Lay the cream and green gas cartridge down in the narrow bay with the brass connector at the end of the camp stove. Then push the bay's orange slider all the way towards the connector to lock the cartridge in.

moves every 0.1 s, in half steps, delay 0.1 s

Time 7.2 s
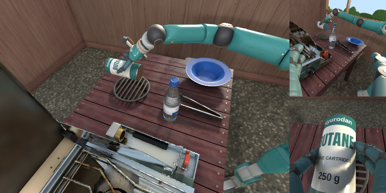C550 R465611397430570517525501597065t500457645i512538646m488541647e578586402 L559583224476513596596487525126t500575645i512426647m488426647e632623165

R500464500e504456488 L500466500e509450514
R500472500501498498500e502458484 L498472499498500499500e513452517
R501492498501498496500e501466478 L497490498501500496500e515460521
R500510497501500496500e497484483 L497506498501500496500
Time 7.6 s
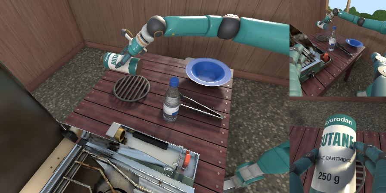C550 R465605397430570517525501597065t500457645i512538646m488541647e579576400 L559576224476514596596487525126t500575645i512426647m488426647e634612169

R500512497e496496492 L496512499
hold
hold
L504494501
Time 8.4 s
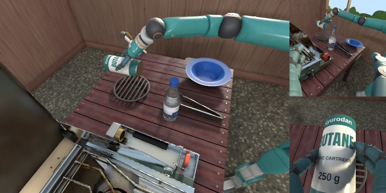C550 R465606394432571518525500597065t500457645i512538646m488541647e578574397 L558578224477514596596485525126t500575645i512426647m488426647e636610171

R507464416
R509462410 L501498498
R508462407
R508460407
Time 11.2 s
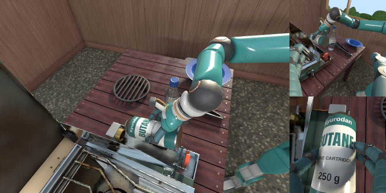C550 R497617311449585512529503596065t500457645i512538646m488541647e562583367 L558578224477514596596485525126t500575645i512426647m488426647e636610170

R492540484498500496500
R494540488497500498500
R492536494
R488528499
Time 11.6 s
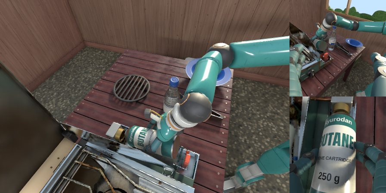C550 R495626308451587511528504596065t500457645i512538646m488541647e562586365 L558578224477514596596485525126t500575645i512426647m488426647e636610170

R489520502502500504500
R492516501504500508500
R497516500505500514500
R504518498507500518500
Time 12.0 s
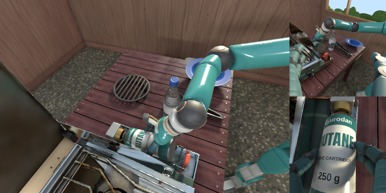C550 R493631309447584513528503596065t500457645i512538646m488541647e562588364 L558577224477514596596485525126t500575645i512426647m488426647e636610170

R507520498507500518500
R507520498507500515500
R506516499505500514500
R504514498506500512500
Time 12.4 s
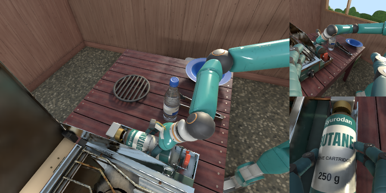C550 R493635308437576517528501596065t500457645i512538646m488541647e564591364 L558578224477514596596485525126t500575645i512426647m488426647e636610170

R504514498505500511500
R504512498503500510500
R503506500502500507500
hold
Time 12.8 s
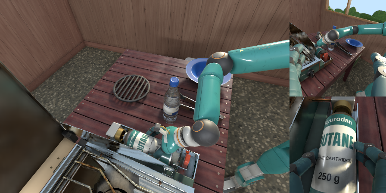C550 R494638308431570520528500596065t500457645i512538646m488541647e565594364 L558577224477514596596485525126t500575645i512426647m488426647e636610170

R502502501
hold
R500498500
hold
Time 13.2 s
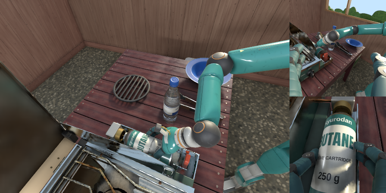C550 R494638308431570520528500596065t500457645i512538646m488541647e565594364 L558578224477514596596485525126t500575645i512426647m488426647e636610170

hold
hold
hold
hold
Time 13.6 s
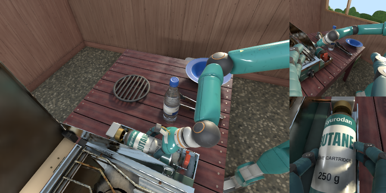C550 R494638308431570520528500596065t500457645i512538646m488541647e565594364 L558578224477514596596485525126t500575645i512426647m488426647e636610170

hold
hold
hold
R500500500t500517498i500486498m500485498
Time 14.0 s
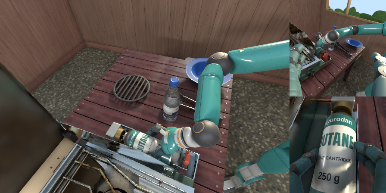C550 R494638308431570520528500596065t500457645i512538646m488541647e565594364 L558577224477514596596485525126t500575645i512426647m488426647e636610170

Rt500499500i500499500m500499500
Rt500499500i500501500m500501500
Rt500498500i500503500m500503500
Rt500498500i500504500m500504500
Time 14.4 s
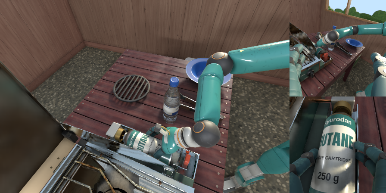C550 R494638308431570520528500596070t500454645i512539646m488542647e565594364 L558577224477514596596485525126t500575645i512426647m488426647e636610170

Rt500494500i500510500m500507500
hold
Rt500498500i500506500m500504500
hold
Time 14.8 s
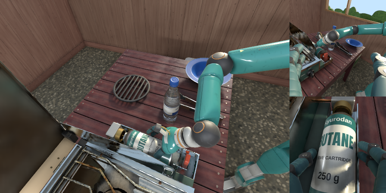C550 R494638308431570520528500596082t500449645i512548646m488548647e565594364 L558578224477514596596485525126t500575645i512426647m488426647e636610170

hold
R504490501
R512470504
R523452502t500511500i500491500m500492500
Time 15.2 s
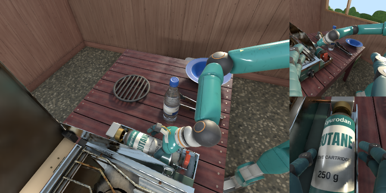C550 R495636308431570520528500596082t500450645i512548646m488549647e565594364 L558578224477514596596485525126t500575645i512426647m488426647e636610170

R534444498498498499500t500514500i500488500m500488500
R549450487490492497500i500488500m500488500e497464528
R569462476479488495500t500511500i500488500m500488500e505470538
R582472468473484493500t500511500i500488500m500488500e512490538
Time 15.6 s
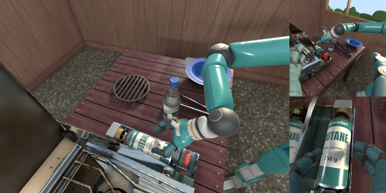C550 R504625306431571513524506597058t500462645i512538646m488538647e564588369 L558578224477514596596485525126t500575645i512426647m488426647e636610170

R588476465471484492500t500511500i500488500m500488500e514502535
R587482462470484490500t500503499i500497499m500497499
R585484461470484493500t500513497i500490498m500489498
R578498461470484493500t500502500i500499500m500498500
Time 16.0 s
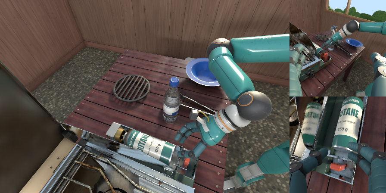C550 R525620296436575485511529595037t500473645i512527646m488527646e568589377 L558577224477514596596485525126t500575645i512426647m488426647e636610170

R566518457471484492500t500513497i500490498m500489498
R547536460478486494500t500498502i500500501m500500501
R528544466482490497500t500507499i500494499m500494499
R509542477490494497500t500494502i500503501m500503501
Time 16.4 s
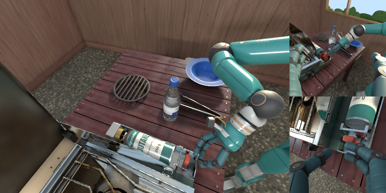C550 R536625287441574467504543590024t500480644i512521645m488521646e571594380 L558577224477514596596485525126t500575645i512426647m488426647e636610170

R497536488496496499500m500503501
R492526494
R494514498i500502501
hold
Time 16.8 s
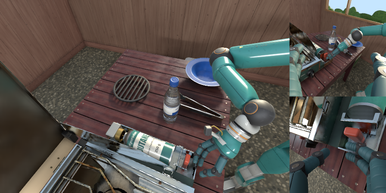C550 R535632285442573463502546589031t500475645i512523646m488523647e573600380 L558577224477514596596485525126t500575645i512426647m488426647e636610170

hold
hold
R496500502
R492500504
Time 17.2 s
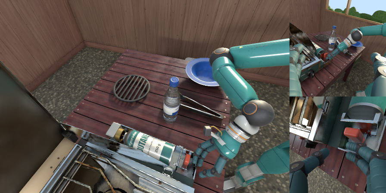C550 R535632285442573463502546589031t500475645i512524647m488524647e573600380 L558577224477514596596485525126t500575645i512426647m488426647e636610170

R489500505
R489500505
R489500505
R488500506
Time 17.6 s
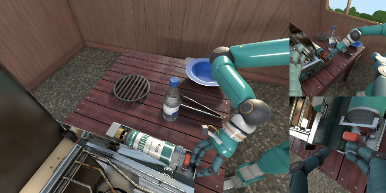C550 R533632286442573463502547589031t500475645i512524647m488524647e574599381 L558577224477514596596485525126t500575645i512426647m488426647e636610170

R485500507
R485500507
R485498507
R486498505
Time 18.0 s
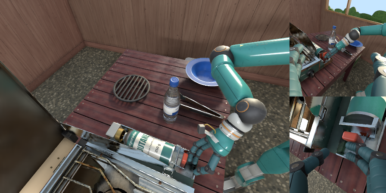C550 R531632287442573463502547588031t500475645i512523646m488524647e574599382 L558577224477514596596485525126t500575645i512426647m488426647e636610170

R486500505
R485500507
R485500507i500502500
R485500507
